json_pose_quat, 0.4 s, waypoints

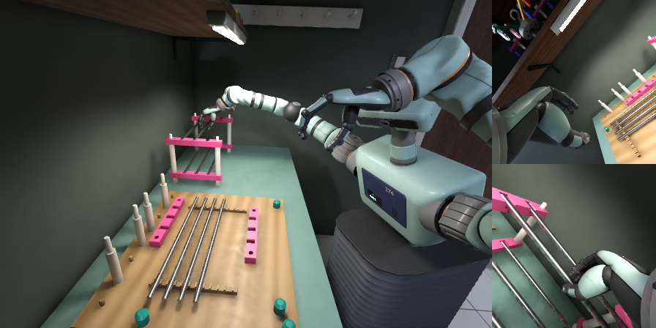R 696 -566 196, 21 -4 -98, 97 -12 21, 13, tips 13 30 104, 18 57 106, 3 55 105. L 537 169 386, 41 -8 -91, -89 16 -42, 43, tips 9 -11 104, 18 -67 106, 4 -67 105. Base. Camera 745 516 512, -21 -88 -42, -98 21 4
{"right": {"position": [0.696, -0.566, 0.196], "rotation": [0.082, 0.746, 0.657, 0.066], "gripper": 0.013, "thumb": [0.013, 0.030, 0.104], "index": [0.018, 0.057, 0.106], "middle": [0.003, 0.055, 0.105]}, "left": {"position": [0.537, 0.169, 0.386], "rotation": [0.137, -0.626, 0.749, -0.167], "gripper": 0.043, "thumb": [0.009, -0.011, 0.104], "index": [0.018, -0.067, 0.106], "middle": [0.004, -0.067, 0.105]}, "base": [0.000, 0.000, 0.000]}

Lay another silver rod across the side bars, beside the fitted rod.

{"right": {"position": [0.696, -0.565, 0.196], "gripper": 0.020, "thumb": [0.011, 0.023, 0.104], "index": [0.018, 0.056, 0.106], "middle": [0.003, 0.056, 0.105]}, "left": {"index": [0.018, -0.066, 0.106], "middle": [0.003, -0.066, 0.106]}}
